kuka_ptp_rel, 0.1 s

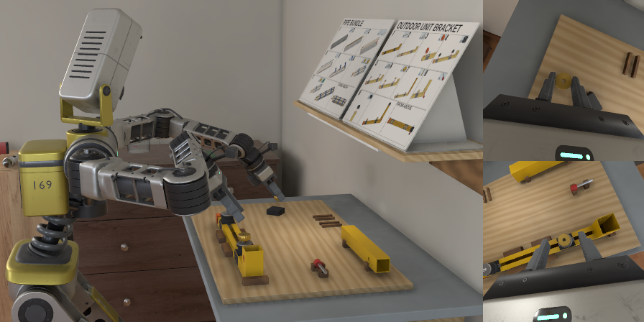R joints 91 51 -80 140 -119 100 92, 398 -174 946, 60 -8 -80, -14 -99 0, 56. L joints 92 52 -102 90 -119 57 59, 607 304 853, 58 9 -81, 16 -99 0, 31. Torso joints 317. Base. Camera 133 -1800 1431, 16 96 -21, 99 -17 -1

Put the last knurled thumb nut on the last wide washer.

R: PTP_REL {A1 0.12, A2 0.45, A3 0.35, A4 -0.70, A5 1.62, A6 -0.83, A7 -2.42}
L: PTP_REL {A1 0.33, A2 0.52, A3 0.19, A4 2.77, A5 -0.43, A6 0.72, A7 0.47}
L: GRIP(20.6)
